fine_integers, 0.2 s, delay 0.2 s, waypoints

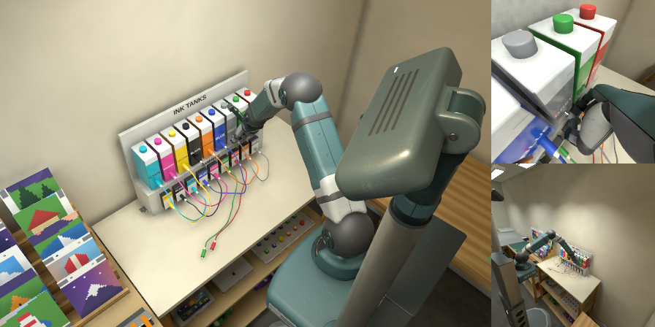R 649 -229 150, 42 44 -80, 14 -90 -42, 0, tips 16 39 105, 18 59 107, 6 45 63. Base. Camera -110 531 1197, 46 -50 -74, -73 -68 1
64919,-22891,14993,-26123,-564,-6256,0,1625,3853,10463,1828,5877,10744,625,4477,6255,0,0,0

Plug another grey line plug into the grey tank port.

65510,-22946,15207,-26043,-270,-6449,0,2173,6155,8793,2378,3577,9097,624,4518,6268,-5,0,-3
